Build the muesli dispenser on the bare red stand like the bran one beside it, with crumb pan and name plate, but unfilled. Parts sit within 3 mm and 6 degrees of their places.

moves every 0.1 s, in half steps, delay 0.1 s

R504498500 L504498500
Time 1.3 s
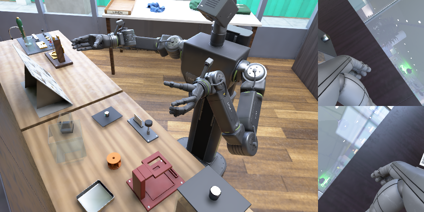C541 R434600456464491407407504536080t513490603i518589604m503590605r489590602l476588586e459639552 L515599377403483482483495598081t513510603i518411604m503410605r489410602l476412586e592668394

E505492
E515473
E525456
E526454
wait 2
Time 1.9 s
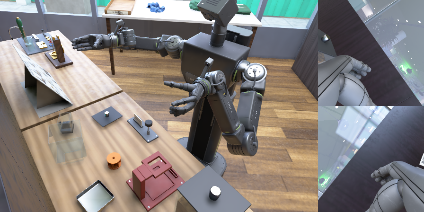C541 R434600456464491407407504536080t513490603i518589604m503590605r489590602l476588586e459640552 L515599377403484482483495598081t513510603i518411604m503410605r489410602l476412586e592668393

hold
hold
hold
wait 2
R498508503504498501500t500504501i500496501m500496500r500496500l500497502 L509518494494502495500
R492518504510496500500i500495501m500495500r500495500 L517538488486504489500
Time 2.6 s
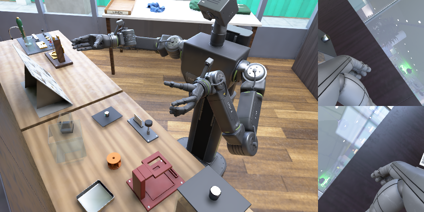C541 R434600456464491407407504535080t513490603i518589604m503589605r489590602l476588586e459640552 L515599377403484482483495598081t513510603i518411604m503410605r489410602l476412586e592667393

R484532505516494499500m500495500r500495500l500497502 L527568478475506481500
R478542506520492497500t500505501i500498500m500499500r500498500 L536590472465508473500e631534500
R472554507524490498500t500502500m500499500 L547614465457510464500e666528506
R467564507528488499500 L558628464450512460500e689514516
R460574507534488498500t500499500 L573638467446514456500e699496529
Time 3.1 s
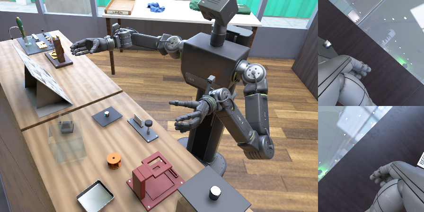C541 R429608456469502405405501531075t513496605i518583605m503584605r490584602l476584588e462636559 L520614372401496488488517598081t513510603i518411604m503410605r489410602l476412586e610673393

R456582509538486496500 L585640474444514455500e701478540
R450590510541484496500 L598638484444514455500e694460552
R450592510541484496500 L605636495445514453500
R447594510542484497500 L610632504445514453500
R448594508542484497500 L610630511444516452500
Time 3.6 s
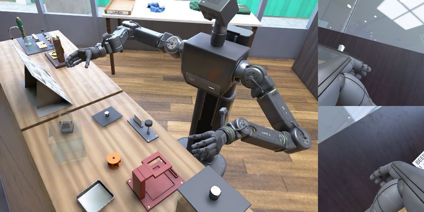C541 R420626457479526406402496521076t513495605i518583605m503584605r490584602l476584588e466629566 L538642368403522493506553585081t513510603i518411604m503410605r489410602l476412586e648670402

R447596507542484497500 L614628519444516452500
R448596506542484497500 L617626529444516452500
R448596506541484496500 L621622539442514454500
R448596506542482497500 L625618547442512454500
R448596506542482497500 L626614553442512454500
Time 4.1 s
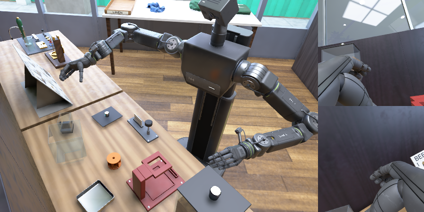C541 R410645459490552415401494508076t513495605i518583605m503584605r490584602l476584588e465632565 L559667372413548489534574558081t513510603i518411604m503410605r489410602l476412586e671666421

R449596504542482497500 L629610555442512454500
R449596504542484497500 L631606560444512455500e531518657
R450596502542484497500 L633604564445512453500e517518662
R450594502541484496500 L636600569445512453500e505512662
R456590502538484496500 L637596572445512453500
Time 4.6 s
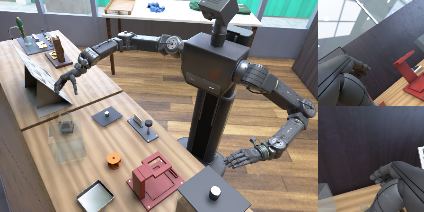C541 R400665460500574432400496495076t513495605i518583605m503584605r490584602l476584588e462641557 L584688383429565473561576524081t513510603i518411604m503410605r489410602l476412586e679670450

R462586501534486498500 L635592573444512455500e473514658
R470578500527490501500 L632588571446512456500e444534656
R478572499520492500500 L623580566450510460500e423548640
R485562496513496500500 L608572560458508466500e421546613
R494552495 L587560551466506472500e437530583
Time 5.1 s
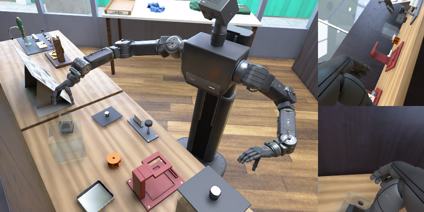C541 R393682460507585448401500486076t513495605i518583605m503584605r490584602l476584588e459649547 L610705396446570453582557493081t513510603i518411604m503410605r489410602l476412586e673674480

R498540496504500501500 L566548538474506478500e458516556
R501526496 L543532523e477506533
L524518511
hold
hold
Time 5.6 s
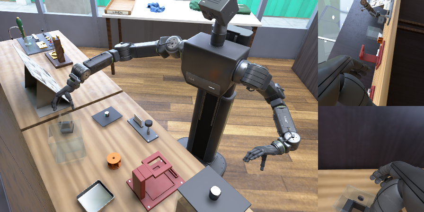C541 R393688459507587450401500486076t513495605i518583605m503584605r490584602l476584588e459652545 L620713402453569445587546483081t513510603i518411604m503410605r489410602l476412586e665678491

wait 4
R504496501
hold
hold
R502496501
hold
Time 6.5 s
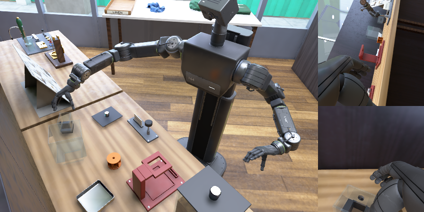C541 R393688459507587450401500486076t513495605i518583605m503584605r490584602l476584588e459652545 L620713402453569445587545483081t513510603i518411604m503410605r489410602l476412586e665678491

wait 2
R501514496
R500530490500498500500
R499548484
R499556482
R498556483
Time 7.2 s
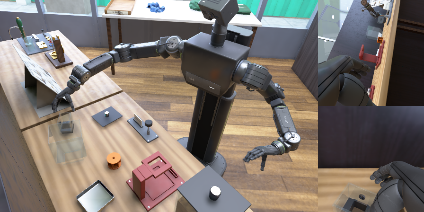C541 R392692458507587450401500485076t513495605i518583605m503584605r490584602l476584588e459654543 L620713402453569445587546483081t513510603i518411604m503410605r489410602l476412586e665678491

R499550484
R501540488
R503532490
R503520492
hold
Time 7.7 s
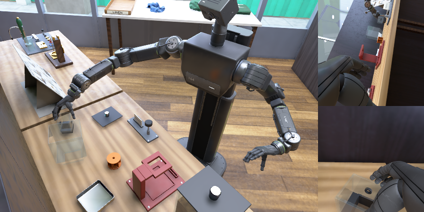C541 R392701455508587450401500485076t513495605i518583605m503584605r490584602l476584588e460658539 L620713402453569445587545483081t513510603i518411604m503410605r489410602l476412586e665678491

hold
hold
hold
Rt500502500i500497500m500497500r500497500l500498501
Rt500504500i500495500m500495500r500495500l500496502
Ri500495500m500495500r500495500
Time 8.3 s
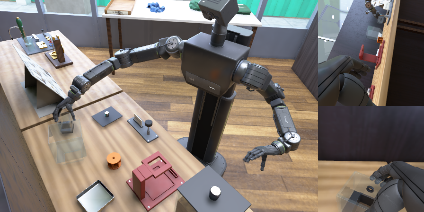C541 R392703455507587451401500485073t513496605i518581605m503582605r490583602l476583588e460659538 L620713402453569445587545483081t513510603i518411604m503410605r489410602l476412586e665678491

Rt500503500i500495500m500495500r500495500l500496502
Rt500503500i500495500m500495500r500495500l500496502
Rt500503500i500495500m500495500r500495500l500496502
Rt500503500i500495500m500495500r500495500l501496501
Rt500503500i500495500m500495500r500495500l501495501
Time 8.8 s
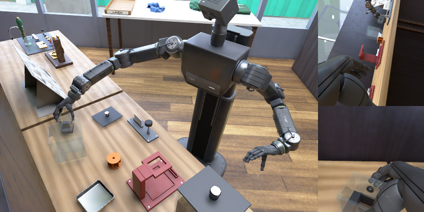C541 R392703455507587450401500485059t513502605i518573605m503574605r490574602l477576591e460659538 L620713402453569445587545483081t513510603i518411604m503410605r489410602l476412586e665678491

Rt500503500i500495500m500495500r500495500l500496500
Rt500498500i500499500m500495500r500495500l499501500
Ri500501500m500495500r500495500l499505499
Rt499501500i500499500m499500500r500495500
Rt500512501i500495500m500499500r500499500l500503499
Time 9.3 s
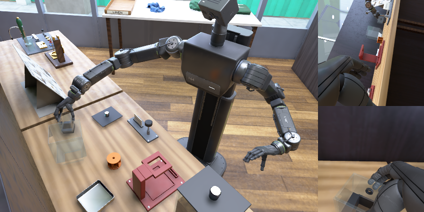C541 R392703455507587450401500485057t513499605i518570605m503568605r490568602l477574592e460659538 L620713402453569445587546483081t513510603i518411604m503410605r489410602l476412586e665678491

Rt500522499i500490499m500498499r500499500l500501500
R502498501t500525499i500488499m500494499r500496499
R502488501
R502474501t500522498i500487498m500492498
R500456500
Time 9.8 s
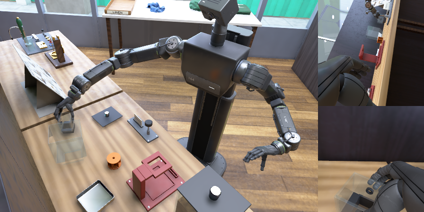C541 R392702455507587451401500485053t514503605i518569605m503569605r489568602l477575592e460659539 L620713402453569445587545483081t513510603i518411604m503410605r489410602l476412586e665678491

R502446501l500499500
R502444501500498500500t500523498m501493499
R502450501
R502464501
hold
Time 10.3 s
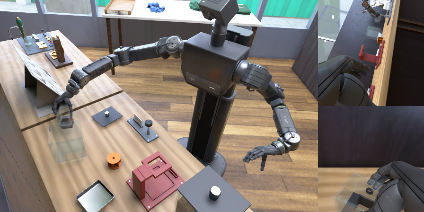C541 R392693455508587451401500485053t514503605i518568605m503568605r489568602l477574592e459656540 L620713402453569445587545483081t513510603i518411604m503410605r489410602l476412586e665678491

Rl500499500
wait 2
R503498500
R504498501
R522494504500498500500e501488518
R540488510500496500500
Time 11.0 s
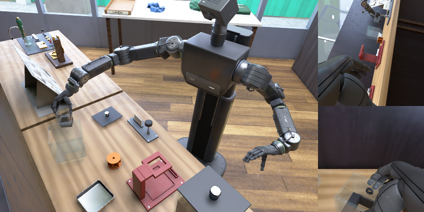C541 R392692455508587451401500484053t514503605i518568605m503568605r489568602l477573592e459655540 L620713402453569445587545483081t513510603i518411604m503410605r489410602l476412586e665678491

R568480517500494500500
R594472522500490500500
R623466521500488500500
R646462513500484500500
R660462494500482500500
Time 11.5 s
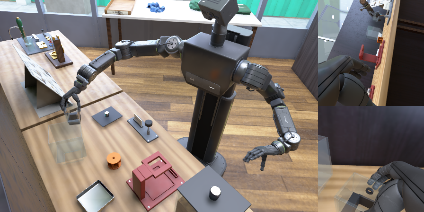C541 R405688458509587451402499481053t514503605i518568605m504568605r489568602l477573592e460650550 L620713402453569445587545483081t513510603i518411604m503410605r489410602l476412586e665678491

R666464473498482499500
R664466449498482499500
R657468429498482499500
R654468414500482500500e483550437
R649466407500482500500
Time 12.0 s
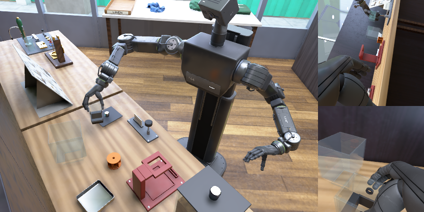C541 R435682452514586452405499470053t514503605i518568605m504568605r489568602l477573592e462646556 L621713402453569445587546483081t513510603i518411604m503410605r489410602l476412586e665678491

R647462403500482500500
R644458401498480499500e482544375
R640454398498480499500e479512366
R636452395498480499500e477478359
R628452389499480502500e480452351
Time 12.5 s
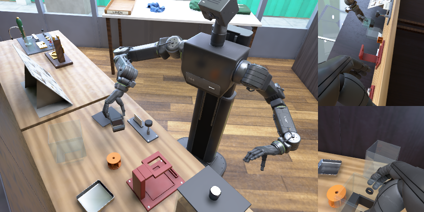C541 R463675433520586454409499459053t514503605i518568605m504568605r489568602l477573592e458656535 L620713402453569445587545483081t513510603i518411604m503410605r489410602l476412586e665678491

R623452382499480502500e488428345
R613452375499480502500e500406342
R607450370499482502500e512396349
R598450371499482502500e528386355
R591452374500484500500e542386366
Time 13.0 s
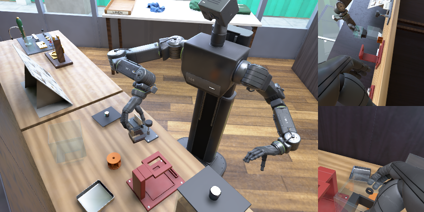C541 R487666410525586456415498447053t514503605i518568605m504568605r489568602l477573592e456643505 L621713402453569445587545483081t513510603i518411604m503410605r489410602l476412586e665678491

R583460385498486499500e550402385
R573466395498486499500e554432400
R564484410497488500500
R551498426497490500500 L500498503498500499500
R536516450
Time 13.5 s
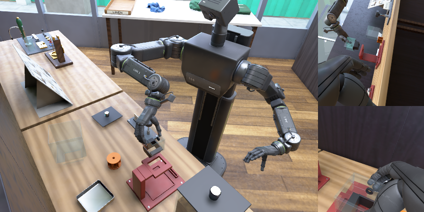C541 R503659388529587459421498439053t514503605i518568605m504568605r489568602l477573592e465626482 L621713402453569445587546483081t513510603i518411604m503410605r489410602l476412586e665678491

R520528470
R510524487498498499500t499523498i499488499m500494499r501496500l500499500
hold
hold
hold
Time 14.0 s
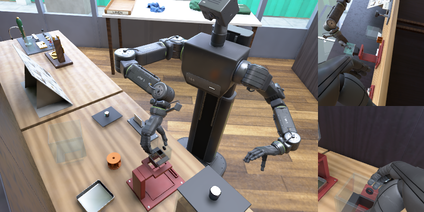C541 R508663381530586459423497437053t513503605i517568605m503569605r490568602l477572592e469628476 L621713402454569445588545483081t513510603i518411604m503410605r489410602l476412586e665678491

hold
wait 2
R496500505
hold
hold
R499498504
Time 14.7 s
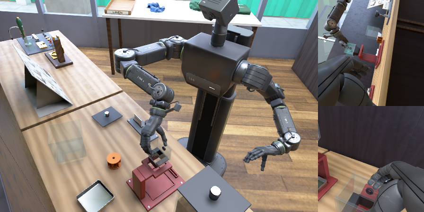C541 R508663381530586459423497437053t513503605i517568605m503569605r490568602l477572592e469629476 L621713402453569445588545483081t513510603i518411604m503410605r489410602l476412586e665678491

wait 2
R500500503
R499506502500502500500
R499510502
R499512502
R498514503
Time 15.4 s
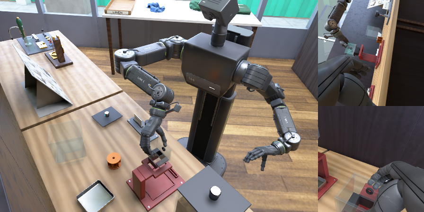C541 R508664381530586459422497437053t513503605i517568605m503569605r490568602l477572592e469629476 L621713402453569445588545483081t513510603i518411604m503410605r489410602l476412586e665678491

R498514503
R498514503
R500514503
R500514503
R500514503
